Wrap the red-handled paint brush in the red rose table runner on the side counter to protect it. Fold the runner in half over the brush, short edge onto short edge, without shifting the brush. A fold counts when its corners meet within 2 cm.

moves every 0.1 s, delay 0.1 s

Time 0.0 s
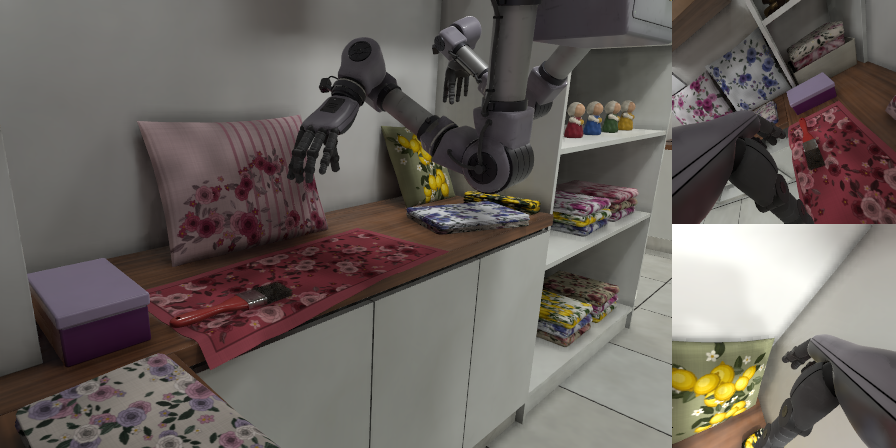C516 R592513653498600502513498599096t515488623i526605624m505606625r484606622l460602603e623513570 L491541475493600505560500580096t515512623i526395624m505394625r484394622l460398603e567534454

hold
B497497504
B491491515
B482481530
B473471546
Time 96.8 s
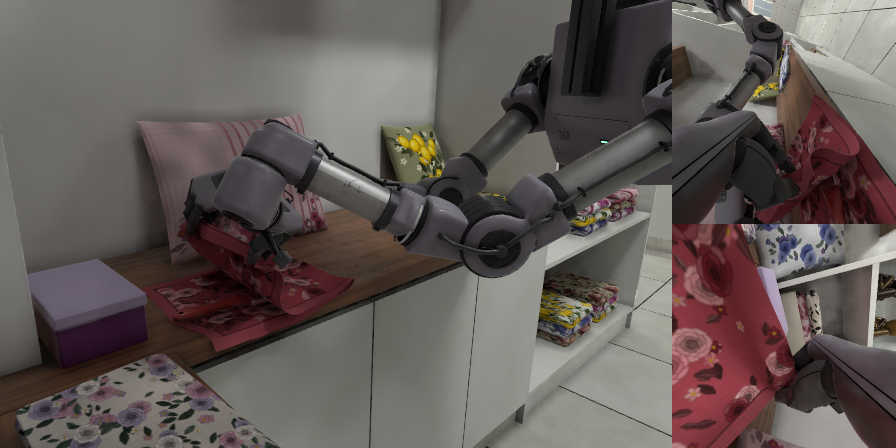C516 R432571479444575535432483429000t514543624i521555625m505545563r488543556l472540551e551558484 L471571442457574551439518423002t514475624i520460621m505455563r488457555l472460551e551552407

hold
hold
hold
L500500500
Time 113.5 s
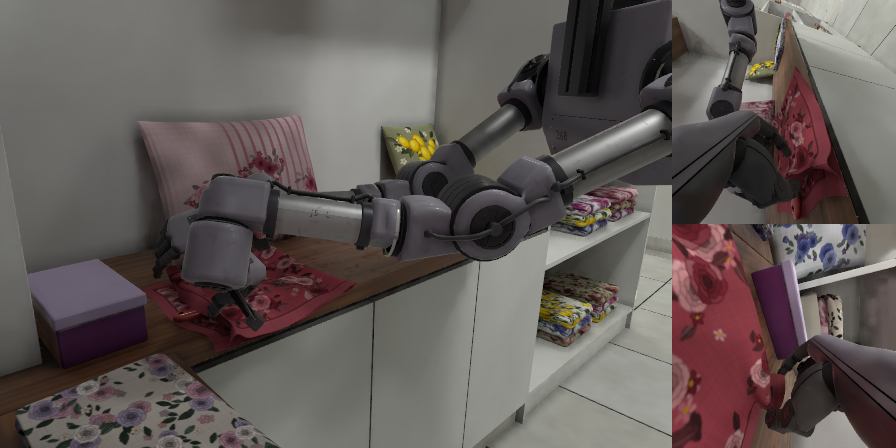C516 R421588469442575532436482425028t515516624i523576626m505543574r489540566l473538559e543550484 L456586427450575544451518414018t515477625i523430626m505457574r489460566l473462559e544543397

B503503500
B503503500
B504503500
B504504500
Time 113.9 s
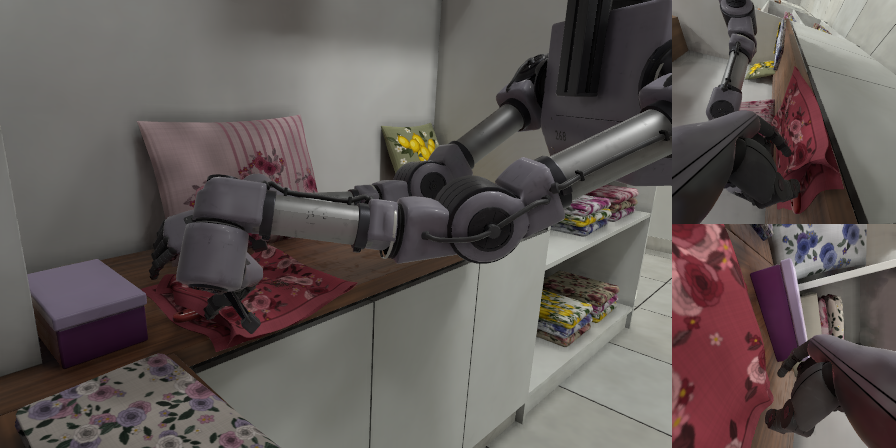C516 R420588467442575532436482425028t515516624i523576626m505543574r489540566l473538559e541550483 L455586425450575544451518414018t515477625i523430626m505457574r489460566l473462559e543543396

B504504500
B504504500
B504503500
B504503500
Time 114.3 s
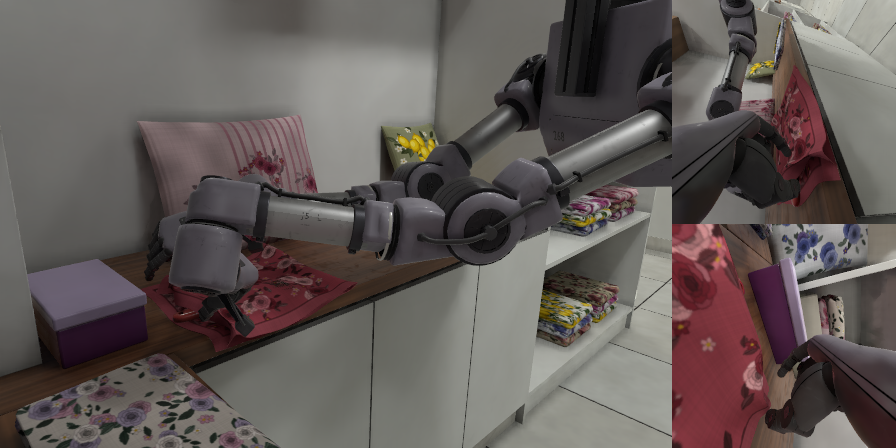C516 R419588466442575532436482425028t515516624i523576626m505543574r489540566l473538559e540550481 L454586423450575544451518414018t515477625i523430626m505457574r489460566l473462559e541543394

B504504500
B504504500
B504504500
B504504500
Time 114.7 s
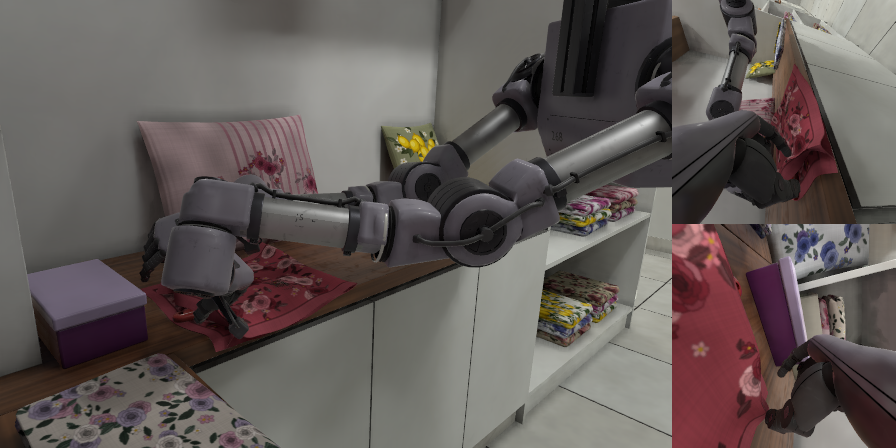C516 R417588464442575532436482425028t515516624i523576626m505543574r489540566l473538559e538550479 L452586422450575544451518414018t515477625i523430626m505457574r489460566l473462559e540543393

B504504500
B504504500
B504504500
B504503500
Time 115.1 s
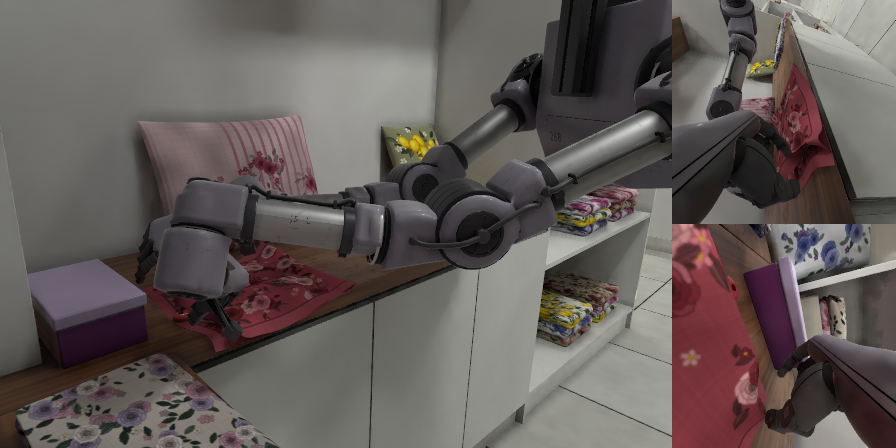C516 R416588462442575532436482425028t515516624i523576626m505543574r489540566l473538559e537550478 L451586420450575544451518414018t515477625i523430626m505457574r489460566l473462559e538543391

B504503500
B504503500
B503503500
B503503500
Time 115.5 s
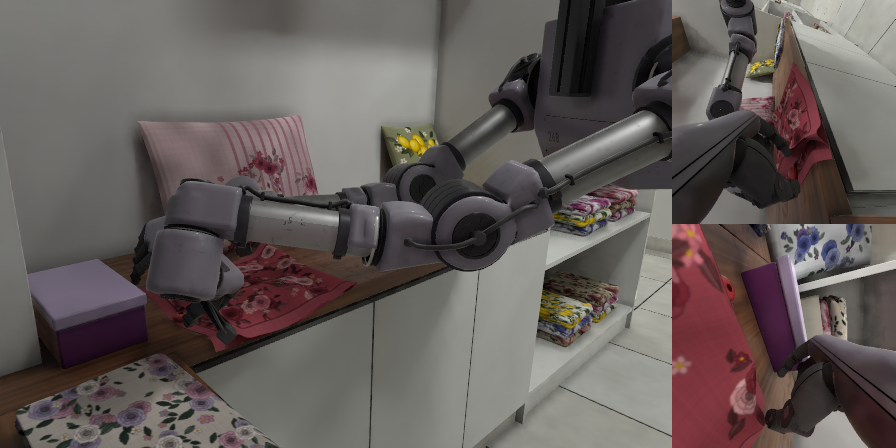C516 R414588461442575532436482425028t515516624i523576626m505543574r489540566l473538559e535550476 L449586419450575544451518414018t515477625i523430626m505457574r489460566l473462559e537543389

B503503500
B503503500
B502502500
B502502500
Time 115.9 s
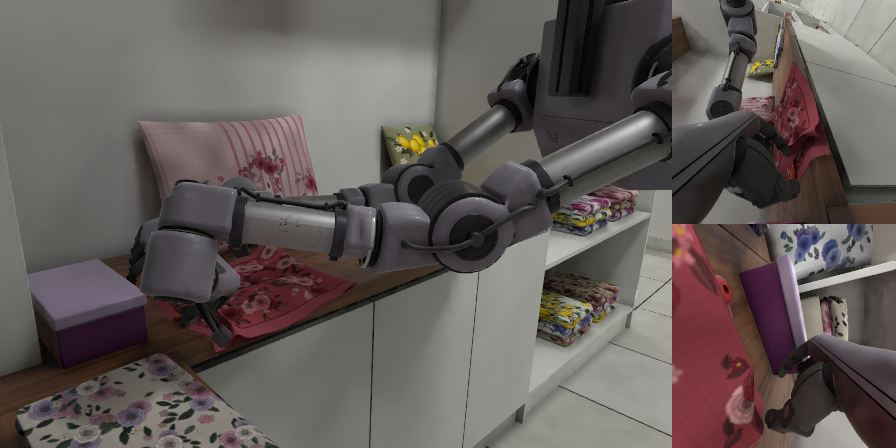C516 R413588459442575532436482425028t515516624i523576626m505543574r489540566l473538559e534550475 L448586417450575544451518414018t515477625i523430626m505457574r489460566l473462559e536543388

hold
B502501500
hold
B501501500
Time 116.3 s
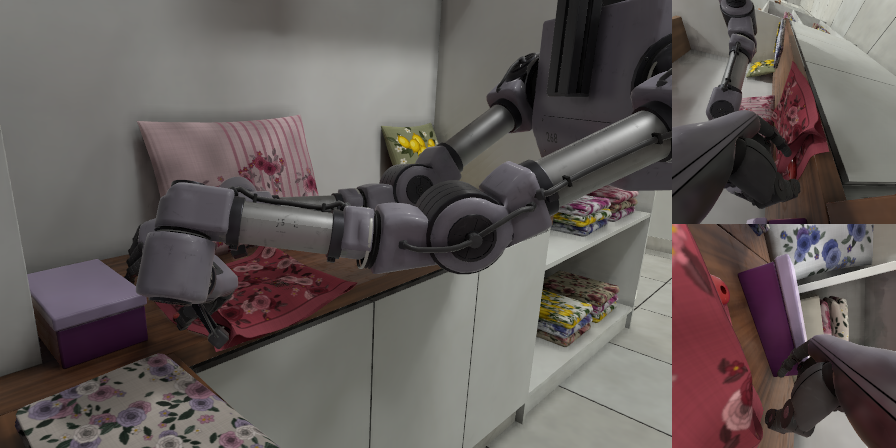C516 R413588459442575532436482425028t515516624i523576626m505543574r489540566l473538559e534550474 L448586417450575544451518414018t515477625i523430626m505457574r489460566l473462559e535543387

hold
hold
hold
hold
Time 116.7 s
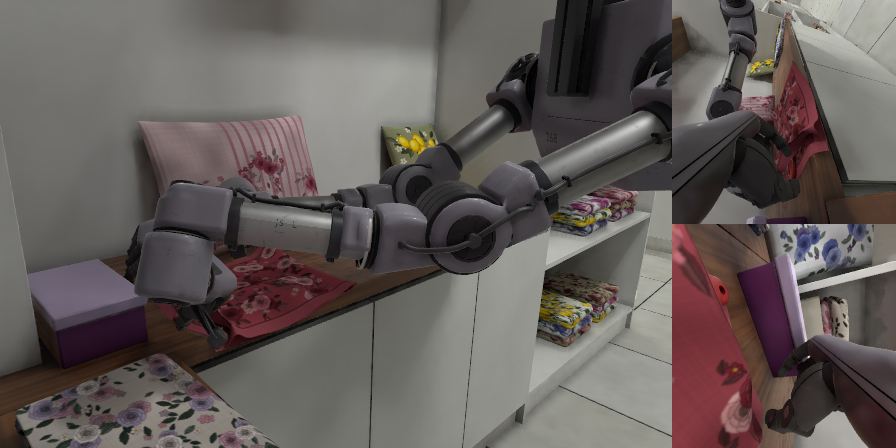C516 R412588458442575532436482425028t515516624i523576626m505543574r489540566l473538559e534550474 L447586416450575544451518414018t515477625i523430626m505457574r489460566l473462559e535543387

L506499510496499502500
L513498519494500503500
L519499526497504501500
L517499524502508499500
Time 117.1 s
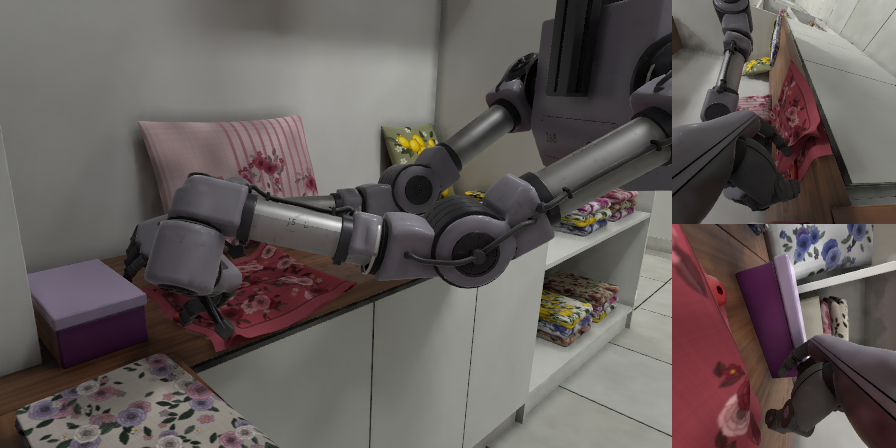C516 R412588458442575532436482425028t515516624i523576626m505543574r489540566l473538559e534550474 L450586420448575540451513414018t515477625i523430626m505457574r489460566l473462559e539550391

L514501520504511498500
L512505515503510498500
L510509512502507499500
L507511508
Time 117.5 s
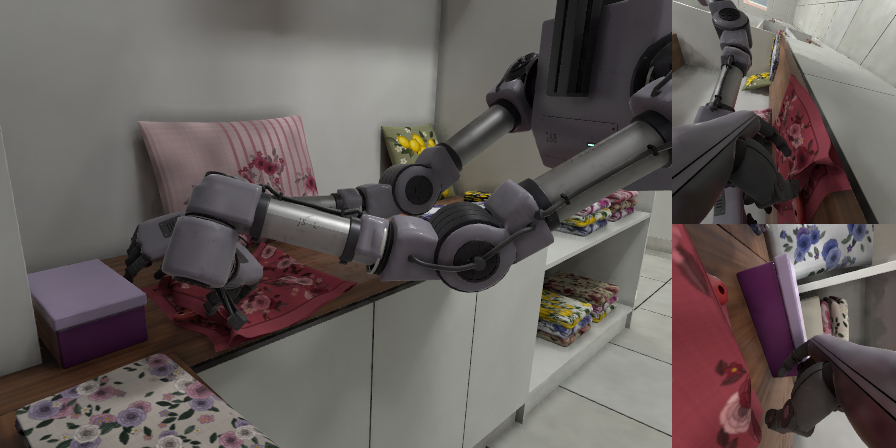C516 R412588458442575532436482425028t515516624i523576626m505543574r489540566l473538559e534550474 L456586428455575549441516421018t515477625i523430626m505457574r489460566l473462559e540551395

L504512505
L503511503
L503511503
L503510503
